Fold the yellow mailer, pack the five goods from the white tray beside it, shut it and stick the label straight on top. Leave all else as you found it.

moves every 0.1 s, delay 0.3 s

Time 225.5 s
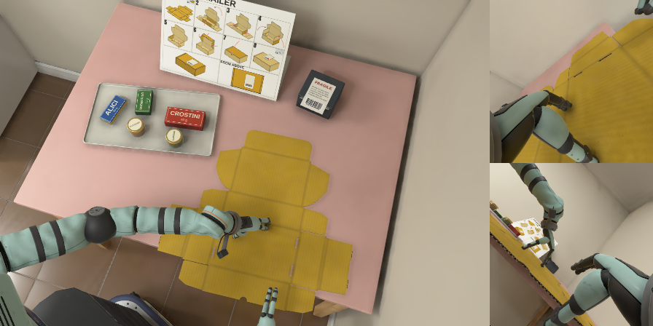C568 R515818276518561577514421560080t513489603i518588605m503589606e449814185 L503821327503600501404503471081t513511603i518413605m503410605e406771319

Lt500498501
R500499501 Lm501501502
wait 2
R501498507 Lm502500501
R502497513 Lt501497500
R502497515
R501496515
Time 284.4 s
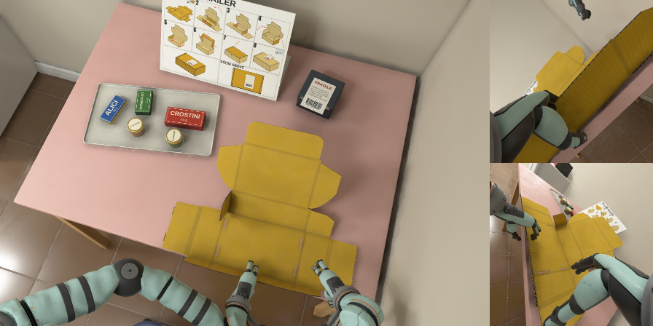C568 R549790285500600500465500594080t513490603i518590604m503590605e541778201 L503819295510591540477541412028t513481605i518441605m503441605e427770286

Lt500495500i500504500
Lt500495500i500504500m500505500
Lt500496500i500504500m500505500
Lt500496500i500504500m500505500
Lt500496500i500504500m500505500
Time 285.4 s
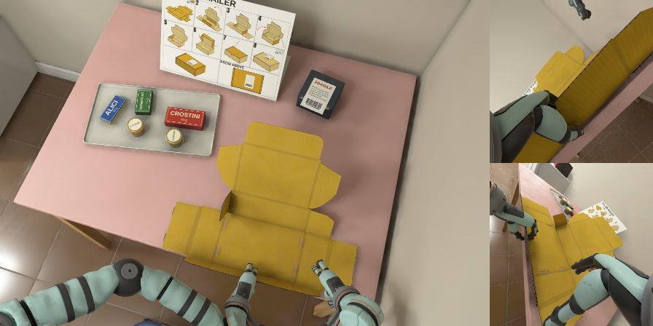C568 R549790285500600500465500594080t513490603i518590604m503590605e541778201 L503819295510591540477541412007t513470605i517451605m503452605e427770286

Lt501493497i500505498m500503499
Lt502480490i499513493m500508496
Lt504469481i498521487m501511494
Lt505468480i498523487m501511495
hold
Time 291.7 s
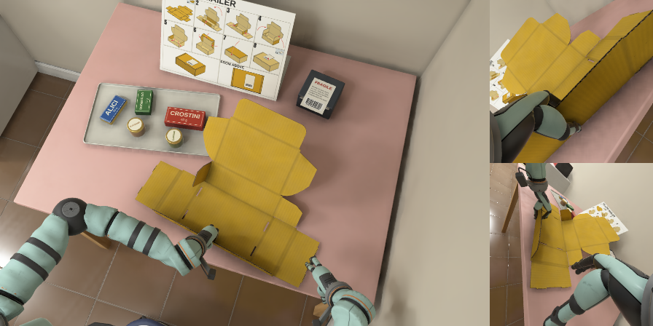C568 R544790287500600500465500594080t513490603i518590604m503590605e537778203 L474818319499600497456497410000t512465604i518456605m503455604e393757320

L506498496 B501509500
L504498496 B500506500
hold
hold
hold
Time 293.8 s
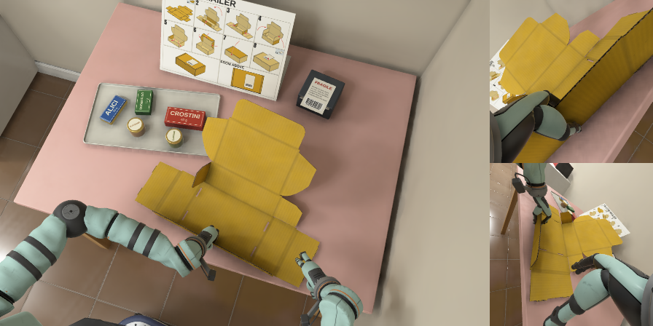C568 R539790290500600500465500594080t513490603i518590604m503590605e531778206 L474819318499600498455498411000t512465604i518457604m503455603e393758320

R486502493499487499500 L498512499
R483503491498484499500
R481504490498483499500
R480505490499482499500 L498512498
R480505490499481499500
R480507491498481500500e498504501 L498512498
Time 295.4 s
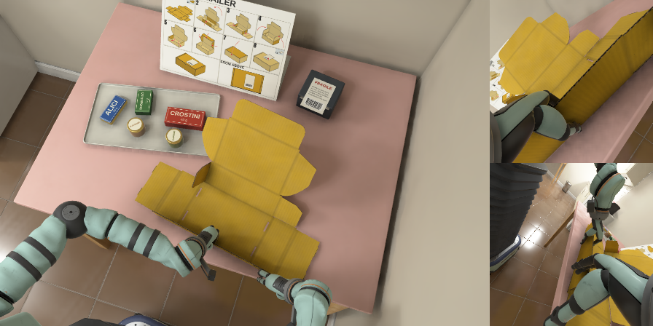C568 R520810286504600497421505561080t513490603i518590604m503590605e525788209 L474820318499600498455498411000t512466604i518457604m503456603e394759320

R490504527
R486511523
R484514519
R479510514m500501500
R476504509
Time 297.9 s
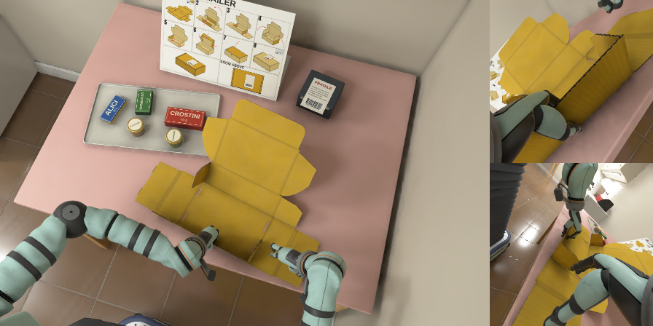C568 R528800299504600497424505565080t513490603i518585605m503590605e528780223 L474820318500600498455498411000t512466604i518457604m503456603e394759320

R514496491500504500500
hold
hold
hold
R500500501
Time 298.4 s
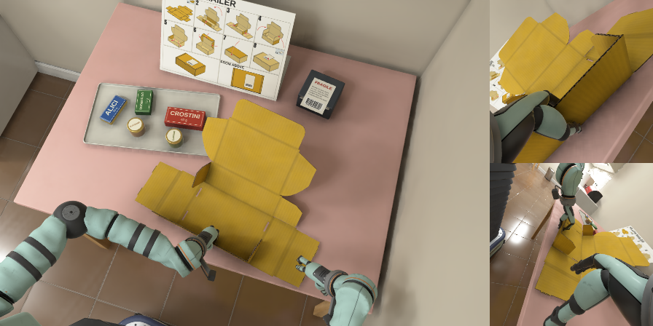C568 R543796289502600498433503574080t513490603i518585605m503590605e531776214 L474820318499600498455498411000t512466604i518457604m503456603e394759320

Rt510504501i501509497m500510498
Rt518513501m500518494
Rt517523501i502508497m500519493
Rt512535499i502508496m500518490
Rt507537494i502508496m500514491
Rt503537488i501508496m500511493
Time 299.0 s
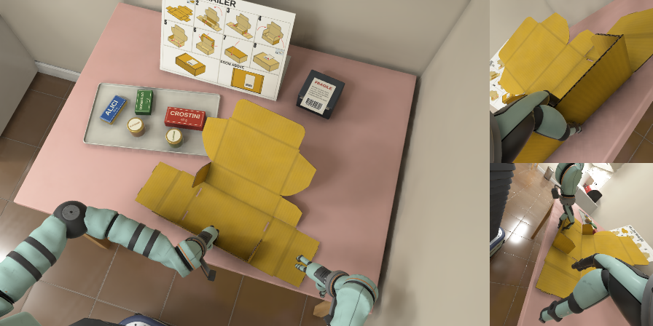C568 R543796289502600498433503574080t526498605i519592603m503603602e531776214 L474820318499600498455498411000t512466604i518457604m503456603e394759320

Rt501534483i501507496
Rt498530478i501507495m500505497
Rt496523478i501507495m500505497
Rt498513483i500507495m501505497
Rt504507488i500507495m501504497
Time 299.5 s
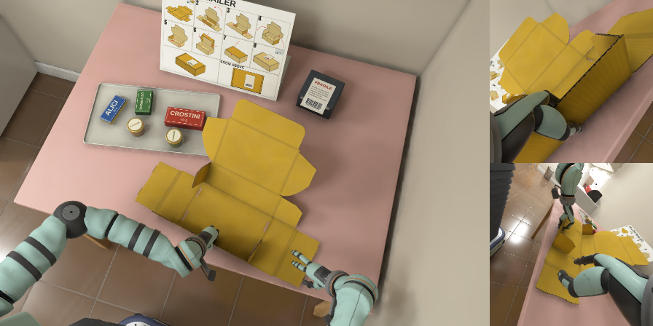C568 R543796289502600498433503574048t535551592i521602598m503622591e531776214 L474820318499600498455498411000t512466604i518457604m503456603e394759320

Rt508504491i500507495m500502498
Rt508504492i501507495
Rt506504492i501506494
Rt504503493i501506494
Rt502502494i501508491
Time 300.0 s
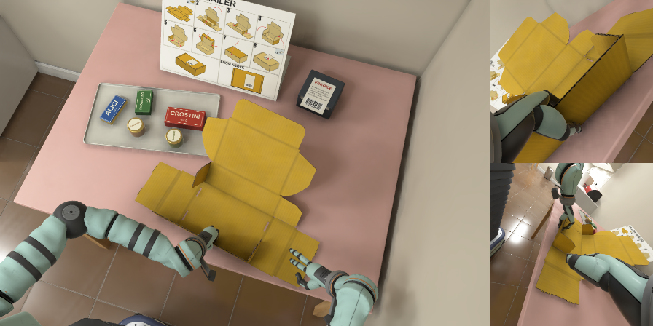C568 R543796289502600498433503574035t540571568i521610592m504628586e531776214 L474820318499600498455498411000t512466604i518457604m503456603e394759320

R500500502t501501497
Rt501501498
Rt501501498i500501499
hold
hold
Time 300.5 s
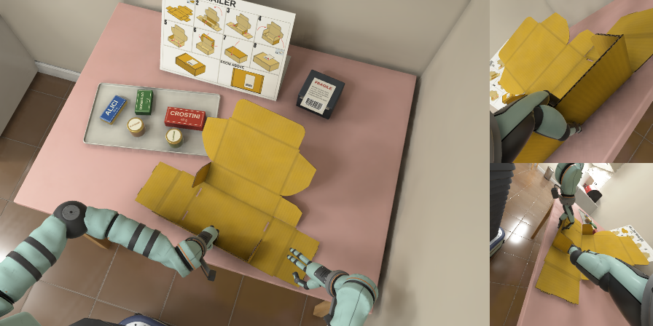C568 R543796290502600498433503574036t545575559i522620582m503629586e531776214 L474820318500600498455498411000t512466604i518457604m503456603e394759320

R506504513501500498500
R512510526502500496500
R517514535503501494500
R520516540505501492500
R521517543505501492500
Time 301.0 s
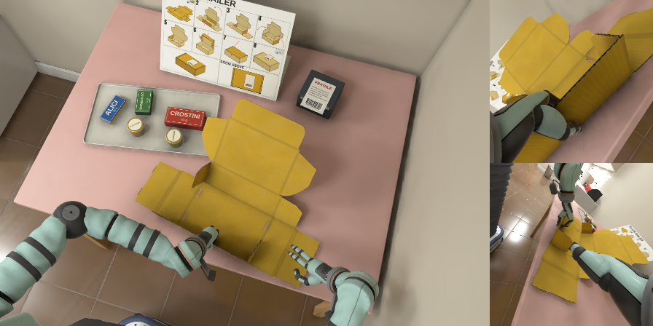C568 R545797293504600499433504574036t546576557i522620581m503629586e531776217 L474820318499600498455498411000t512466604i518457604m503456603e394759319

R521517542505501492500
R518520538504501492500
R514524531503501493500
R508528521
R501528512
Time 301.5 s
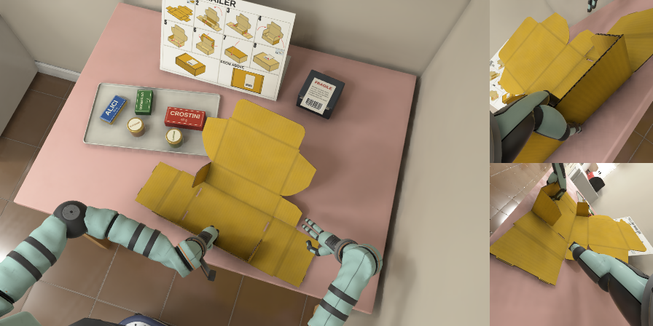C568 R557807315515599506435506576036t546576557i522620581m503629586e525774238 L474820318499600498455498411000t512466604i518457604m503456603e394759320

R493521510501500498500
R487512510
R484502505
R483493499
R483487492i502502498
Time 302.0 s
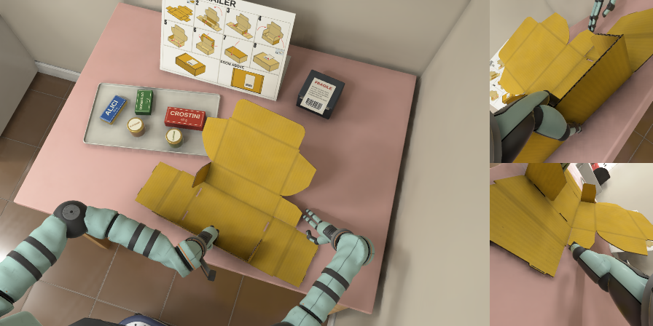C568 R558820324520598508436507576036t546576557i522620581m503629586e520769250 L474820318499600498455498411000t512466604i518457604m503456603e394759320

R482483489500498501500i507505493
R480483488500496501500i507505493
R476485490500496500500i506504493
R473488495500496500500i502502496 L498513499
R471492501499495501500t499500499i498499500e494509499
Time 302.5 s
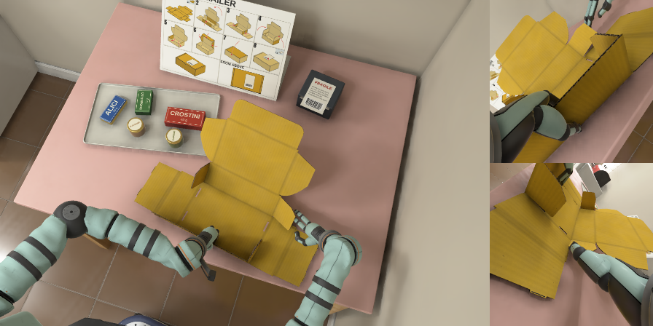C568 R549815321521597509435507576036t546576557i524621581m503629586e520778242 L474820318500600498455498411000t512466604i518457603m503456603e394759320

R470499507499494501500i493497504
R471503513500494501500i491495507
R476506517500495501500t499500500i493495507
R481508519500495501500t499500500i500499502m502502498
R486509519500496500500t501500500i504502498m503503496
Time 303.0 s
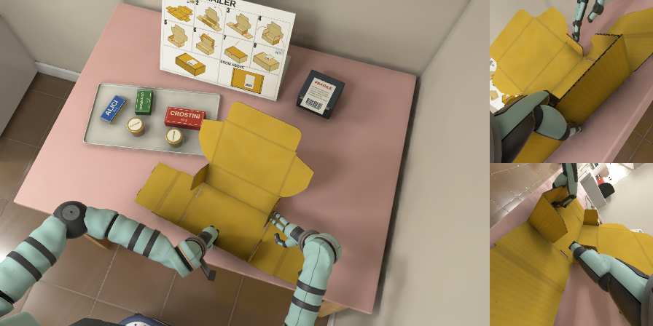C568 R534811321520597510428507569036t545576556i522621580m503628587e519784238 L474820318500600498455498411000t512466604i518457603m503456603e394759320

R491509517500498500500m503503496
R495505511500499500500
R499502504m499500499
Ri501500500m496497502
Rm494495504
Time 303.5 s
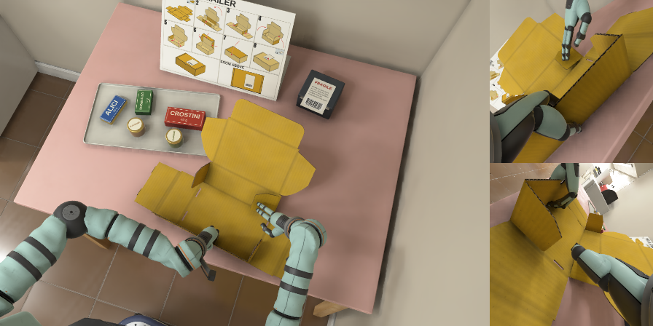C568 R525815330518598512424507565036t546576557i521620582m506631583e514784245 L474820318500600498455498411000t512466604i518457603m503456603e394759320

Rt501500501m494495506
Rm496495507
Rt499500500m499494507
Rt499500500m503495506
Rm507501500
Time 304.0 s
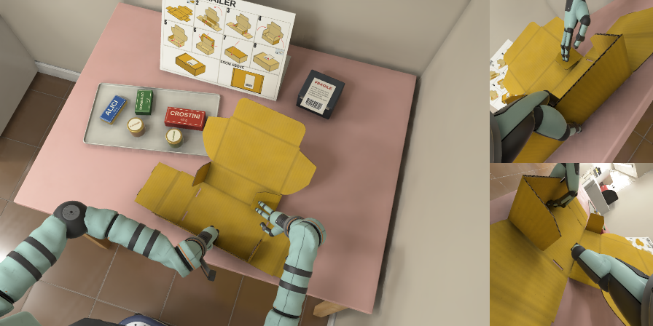C568 R525816331519598512424507564035t547576557i522620582m500627587e513784246 L474820318500600498455498411000t512466604i518457603m503456603e394759320

Rm509506494
Rm509510487
Rt501500500m504507491
Rm498505492
Rt500500499m490505492
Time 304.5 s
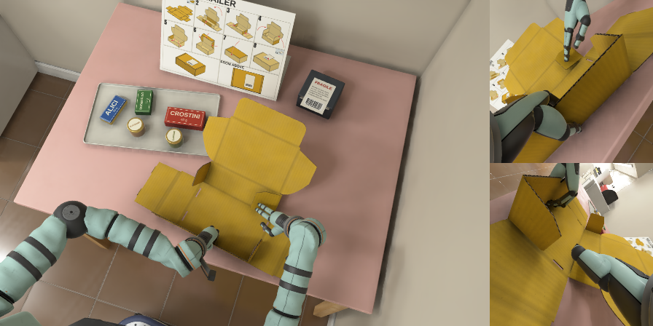C568 R526816331519598512424507565035t546576557i522620582m508627588e513784246 L474820318500600498455498411000t512466604i518457603m503456603e394759320

Rt499500500m485505492
R500503504m484504491
R499508510m487503492
R498508510m497501497
R498504505t501500500m509500501
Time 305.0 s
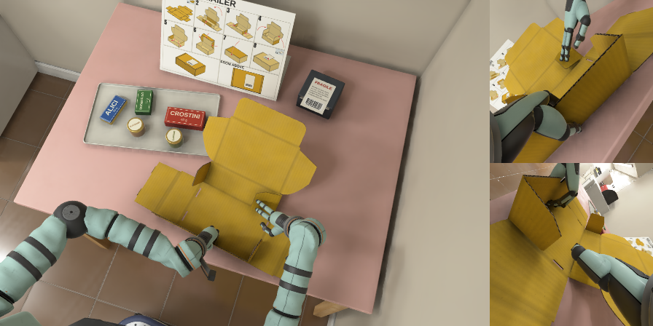C568 R526816331519598512424507564038t546576557i522620582m499635578e513784246 L474820318500600498455498411000t512466604i518457603m503456603e394759320

R501496496m516497506
R504488486m516496507
R510484478499502500500m515496504
R516486474499504500500m511499500
R523490474500505500500m499499502
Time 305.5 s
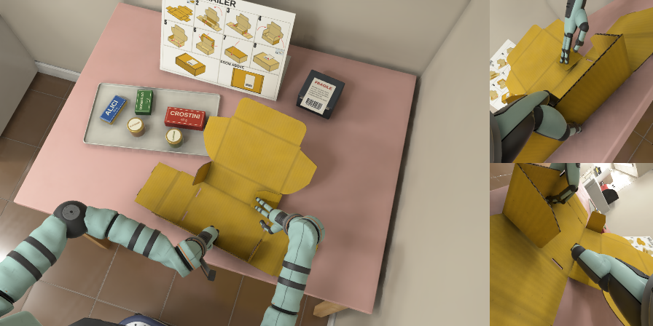C568 R525817332519598512424507565037t546576557i523620582m504633581e512783248 L474820318500600498455498411000t512466604i518457603m503456603e394759320

R529493477500504501500m492498503
R530494478499504501500t501500500m491498503
R528494476500505502500m494499501
R521495470501508504500t499500500e508504475
R511497464501512507500e505511465
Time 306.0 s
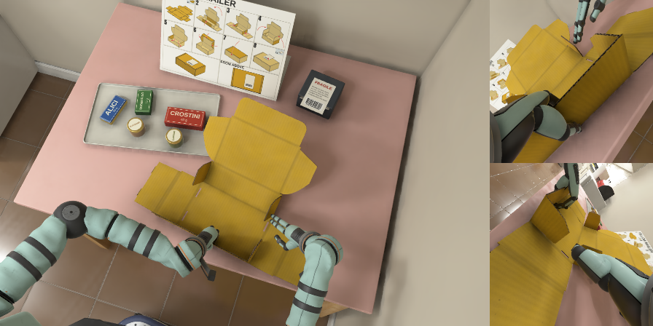C568 R537811319519598511429506570035t547576557i523620582m508629586e519784237 L474820318500600498455498411000t512466604i518457603m503456603e394759320

R503499459501514509500e503514457
R501499458502514509500e501513454
R501499459502514509500e498511455
R501500458501515510500t501500500e495509455
R500501459502515510500e491509455
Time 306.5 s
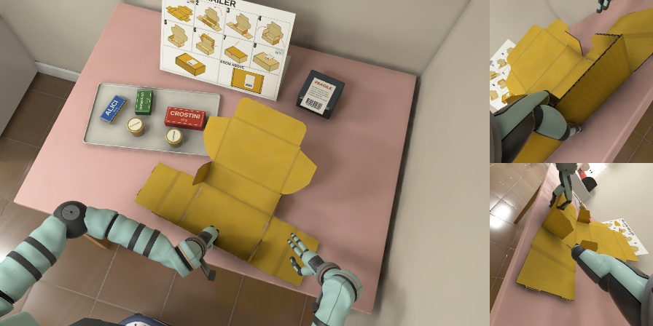C568 R544809299510599511444497583035t546576557i523620582m504629586e523787219 L474820318500600498455498411000t512466604i518457603m503456603e394759320

R497502460502515508500t500500499e487510456
R490505462503515507500t499500500e479514457
R481509466505515505500e468520458
R476511469505516502500e458523461
R473513470505516501500t501500500e450522465
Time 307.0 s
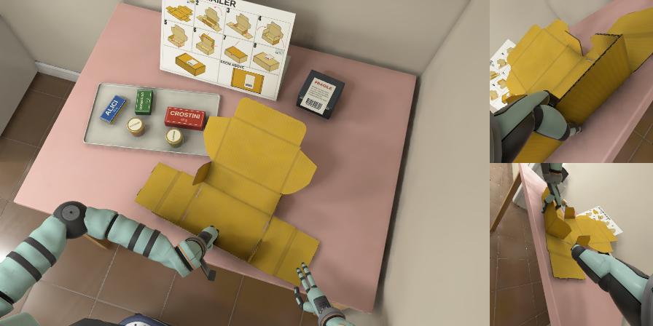C568 R543809276498599514471486594035t546576557i523620582m504629586e519793194 L474820318500600498455498411000t512466604i518457603m503456603e394759320

R474512473506515501500e448519470
R478510477505512501500e452514477
R485507484503508501500e466509486
Rt499500500
R499500500500501501500
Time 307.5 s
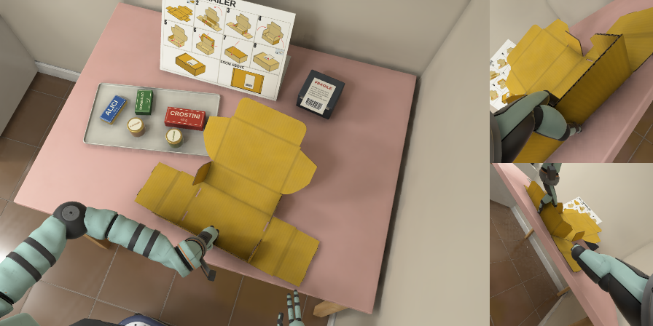C568 R530815260501597526500474597035t547576557i523620582m504629586e495804173 L474820318500600498455498411000t512466604i518457603m503456603e394759319

hold
hold
R501510504501499500500t501500500 L498506499498500499500
R502521507503499500500 L497500499497500497500
R502522507 L497494499496500495500
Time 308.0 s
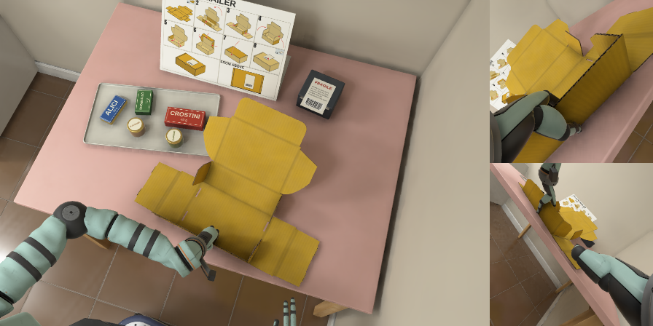C568 R528816257502596528505472596035t546576557i523620582m504629586e486807170 L474820318500600498455498411000t512466604i518457603m503456603e394759320

R501519505501500499500 L497488499496500495500
R499517504t499500500e490506511 L497483499497500495500
R499516506e492506513 L498482499497500495500
R501511511t500499500e499505514 L498483500497500495500
R502505515t501500500e504504516 L498486500497500495500
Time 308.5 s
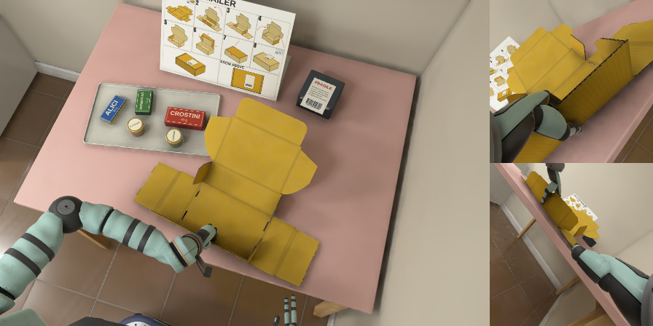C568 R529827260501595531504469595035t547577557i523620582m504629586e482810173 L474817318507600493455496411000t512466604i518457604m503456604e390759322

R502501517 L499491500
R501499518t500501500
R501499518t499500500
R502499518
R502498518
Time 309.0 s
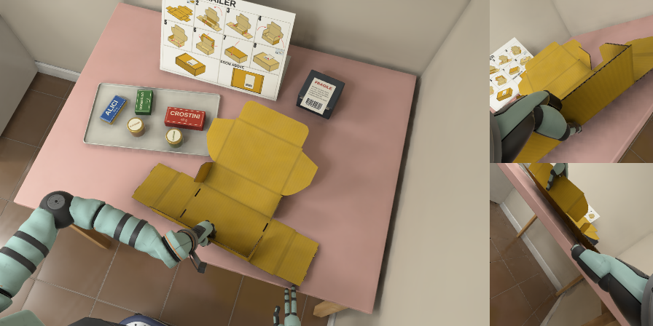C568 R530832268501595531504469595035t547576557i523620582m504629586e481812180 L474810318514598489455496411000t512466604i518457604m503456603e386756324

R501498518t501500500
R501499518e504503519
R501499516e503502518 L498500500500500500500
R500498510t499500500 L499506499502500503500
Rt499500500 L500513499503500507500
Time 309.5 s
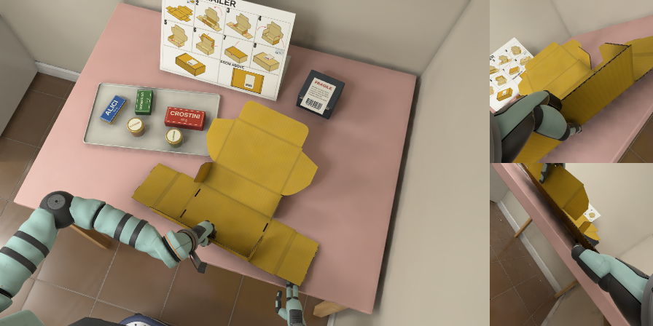C568 R531832278501595531504469595035t546576557i523620582m504629586e485813188 L474810318513598489455496411000t512466604i518457604m503456603e386756324

L500516498504500509500
Rm499500500 L500516498505500508500
Rt501500500m499501500 L499515499503500506500
L499512499501500503500
Ri500501499
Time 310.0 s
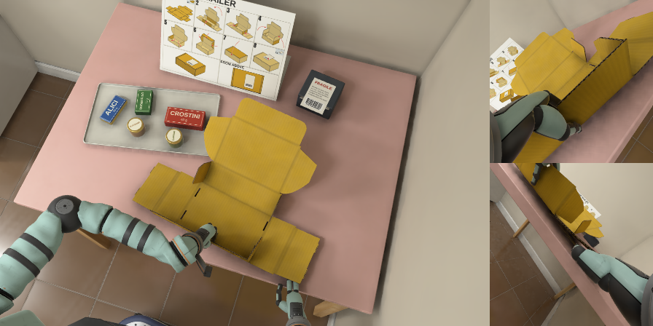C568 R532832282501595531504469595035t546577557i523620582m504629586e486814193 L474816318503600494455496411000t512466604i518457604m503456604e390757322

Rt500500499i500501498 L498502499
Rt499500500i500501498 L498502499500500500500
hold
hold
hold
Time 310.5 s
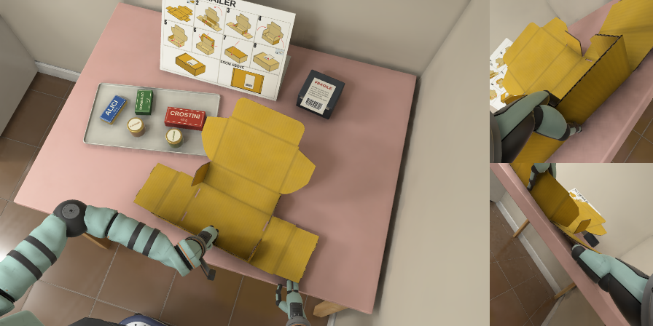C568 R532832282502595531504469595035t547577557i522620581m503629585e486814193 L474820318499600497455496411000t513466604i518457604m503456604e393759320

R499497500t501500500i500500501
R498496499i499498503
Rt500500499i499497504
Rt499500500
Ri501500500
Ri502503496
